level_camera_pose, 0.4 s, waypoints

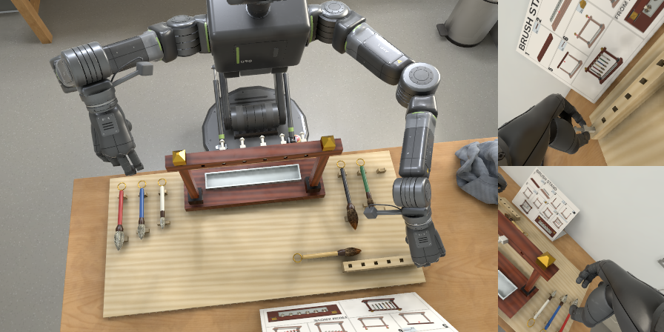R -269 766 371, 0 100 1, 28 1 -96, 40, tips 15 19 124, 24 75 125, 6 74 125, -10 40 66, -21 39 59. L 427 1017 194, 35 93 -4, -9 7 99, 2, tips 15 -33 124, 16 -56 126, 6 -44 65, -10 -41 58, -21 -41 53. Base. Camera 1090, -1 91 41, 100 2 0
R433692343500600501528501404040t500500500i500500500m500500500r500500500l500500500 L607754299535593496491507599002t500500500i500500500m500500500r500500500l500500500 B500500500

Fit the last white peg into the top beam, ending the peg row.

R433692343501600501527500404040i500499500l499501500 L603735302536591479515516598000t501494499i501506498m500500501r500499500l500499500
